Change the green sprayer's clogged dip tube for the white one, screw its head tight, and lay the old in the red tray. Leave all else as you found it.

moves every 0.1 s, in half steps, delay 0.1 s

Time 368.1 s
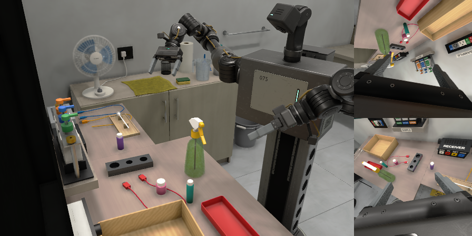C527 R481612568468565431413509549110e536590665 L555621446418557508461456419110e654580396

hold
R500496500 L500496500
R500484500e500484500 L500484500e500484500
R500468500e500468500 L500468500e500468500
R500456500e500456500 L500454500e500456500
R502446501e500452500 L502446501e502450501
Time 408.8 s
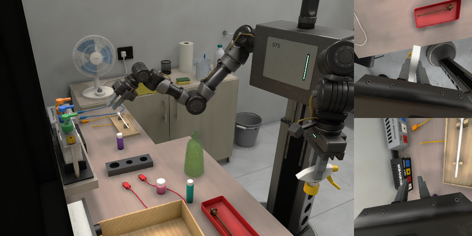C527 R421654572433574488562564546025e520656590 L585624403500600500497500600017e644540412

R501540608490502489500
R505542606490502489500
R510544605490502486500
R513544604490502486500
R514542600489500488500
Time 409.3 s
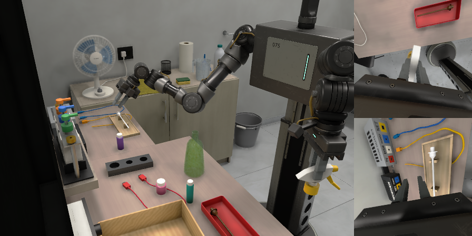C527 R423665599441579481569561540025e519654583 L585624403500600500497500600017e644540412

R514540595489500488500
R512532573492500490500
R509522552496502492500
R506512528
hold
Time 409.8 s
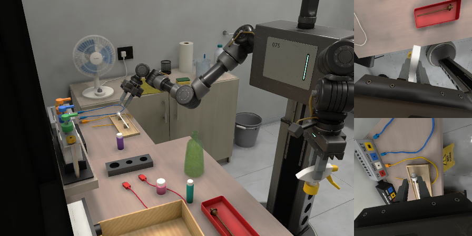C527 R426673618448581475573558536025e513649589 L585624403500600500497500600017e644540412

hold
hold
R492510497
R484524492
R474536488e509510515
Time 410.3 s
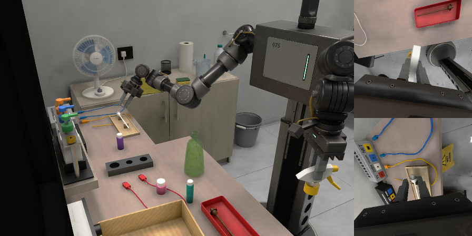C527 R425675619448582475574558535025e513649590 L585624403500600500497500600017e644540412

R473542487
R477536487
R484528492
R492516495
R497506498
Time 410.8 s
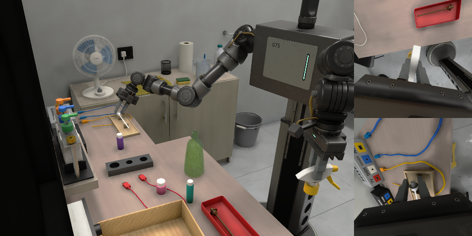C527 R419684616448582475574557535025e514651594 L585624403500600500497500600017e644540412

R498500499
hold
hold
R500500500500500500484
hold
hold
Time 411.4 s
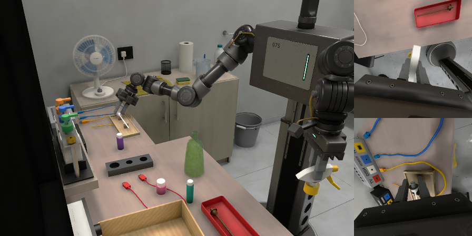C527 R419685616448582475574557535019e514651595 L585624403500600500497500600017e644540412

hold
hold
R502500501500500500497
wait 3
R500486500
R500472500
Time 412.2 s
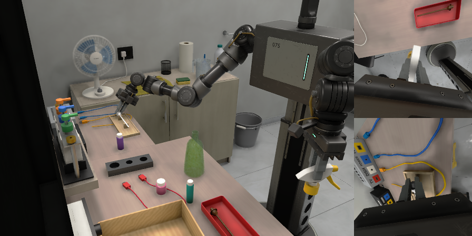C527 R419684616448582476574557535011e515651595 L585624403500600500497500600017e644540412

R498450499
R499436490501500503500
R495426463502498508500
R491426434503498517500
R489430414505498522500
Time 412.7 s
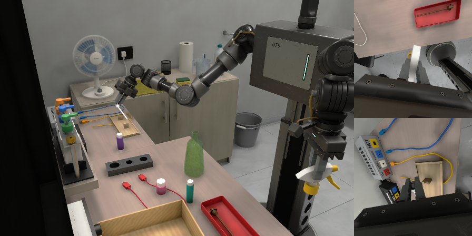C527 R418670611445580476571560536011e512648590 L585624403500600500497500600017e644540412

R490432405505498525500
R491434404506496528500
R496434404507494529500
R503434408507492529500
R508434407509490530500
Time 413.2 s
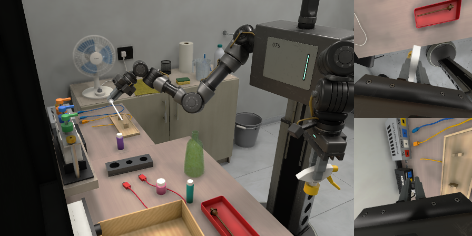C527 R416652587428566479554572543011e518652579 L585624403500600500497500600017e644540412

R512432405511486531500e530522491
R515432407512486529500e525520502
R521434409512484529500e518516512
R527432408514482530500e515514522
R531436413514478530500e511512519
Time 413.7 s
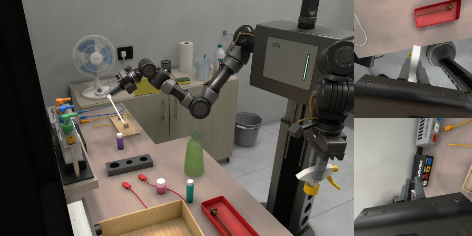C527 R420634562416548475528578556011e525657579 L585624403500600500497500600017e644540412

R535438418514478530500e507508514
R540442424515476529500
R545446424515476529500
R549446429513474528500
R550450435513474528500
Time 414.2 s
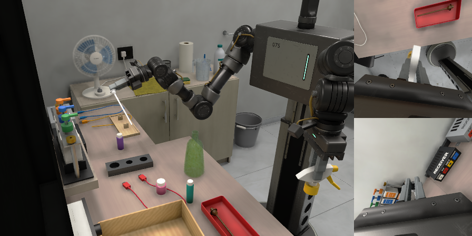C527 R430619541412529463495573569011e527659583 L585624403500600500497500600017e644540412

R554452440513472528500e511500469
R557456442514472526500e505498470
R559456446512472525500e495492478
R560460449511472524500e484488499
R561464454511470524500e473486516
